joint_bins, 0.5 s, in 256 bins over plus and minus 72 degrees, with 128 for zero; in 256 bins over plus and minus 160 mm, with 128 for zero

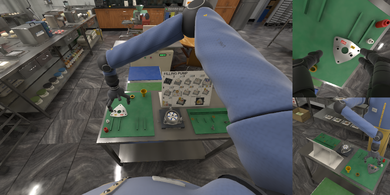R joints 104 1 -113 102 -65 9 75, 636 181 102, -1 0 -100, -42 91 0, 111, tips 0 -68 177, 15 66 178, -15 67 178. Torso joints 787. Base. Camera 138 -3 722, 68 -2 -73, -3 -100 0

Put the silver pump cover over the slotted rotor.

124 122 126 121 129 127 120 186 128 128 128 128 128 128 128 128 128 128 128 128 128
